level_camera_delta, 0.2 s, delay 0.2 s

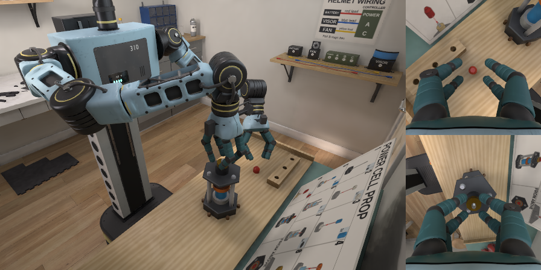R 46 366 439, 0 100 0, 62 0 -78, 19, tips 19 -18 131, 19 17 131, -19 18 131, -19 -18 131. L 176 476 585, 5 82 -57, -100 0 -8, 38, tips 19 27 131, 19 -27 131, -19 -27 131, -19 27 131. Base. Camera 553, -1 56 83, 100 1 0

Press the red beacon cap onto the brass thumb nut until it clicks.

R500500499500383500501i500501500m500500500r500500500 L500500500500500500499t500500500i500500500m500501500r500499500 B500500500
